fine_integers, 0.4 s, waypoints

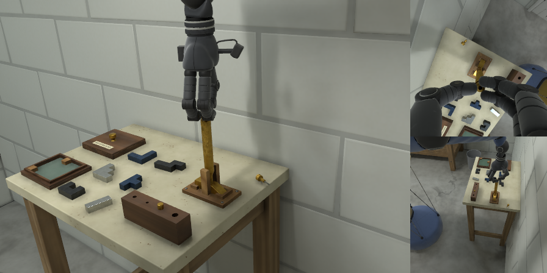R 864 -49 196, 0 0 -100, -95 -32 0, 4, tips 0 -14 158, 15 10 159, -15 15 161. Camera 188 -531 509, 74 54 -40, 56 -83 -7
86361,-4882,19564,-25490,18317,-21,375,0,-1406,15788,1517,954,15885,-1517,1483,16084

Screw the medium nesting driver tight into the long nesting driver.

86396,-5110,19320,-16202,26860,16,0,0,-387,15178,1517,303,15605,-1517,128,15327
